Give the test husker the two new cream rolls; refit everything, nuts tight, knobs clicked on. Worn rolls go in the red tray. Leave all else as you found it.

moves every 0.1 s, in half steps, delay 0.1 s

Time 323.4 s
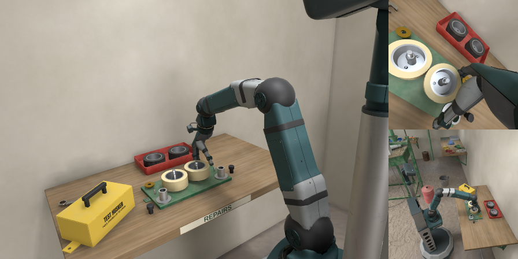C520 R504627505518592466457539581096t515483620i520614620m504611623e551544426

R474506490500494500500i502496502
R476506487500494500500
R475506483500492500500i503495502
R475506481500492500500i502494502
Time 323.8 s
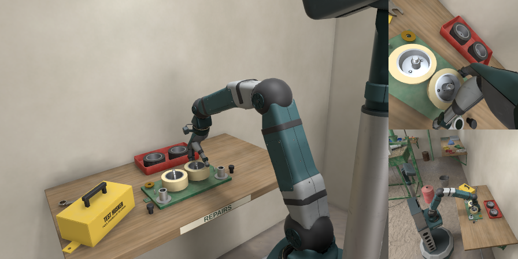C520 R500627504519592467454538580096t515483620i520614620m504612623e549545426

R475508483500494500500i502494502
R477508481500494500500i501494502m501498500
R479508479498494498500m501497500
R481506479498494498500
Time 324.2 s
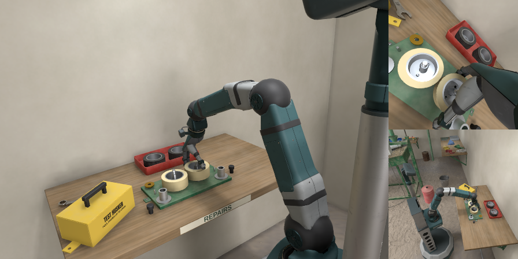C520 R495629501520593468450538578096t515483620i522609622m503614622e548545426

R481506481500494500500i500499501m501495501
R480502489500494500500i499502500
R477498497i499503499m501494502
R484498500500498500500i499503499
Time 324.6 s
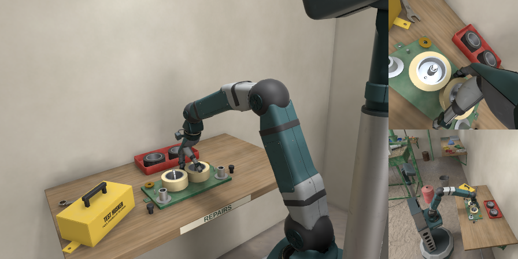C520 R492629498522592468447538576096t515483620i522608623m504612622e547545425

Rm500501500
R498498500
hold
hold
